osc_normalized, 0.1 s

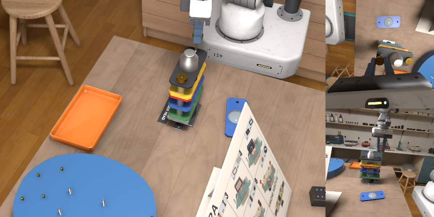R 452 -50 234, 1 0 -100, 97 25 1, 23. Camera 1325 142 1011, -61 -19 -76, -32 95 2

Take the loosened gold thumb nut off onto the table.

[-0.052, 0.005, -0.003, 0.013, 0.010, -0.329, 1.00]
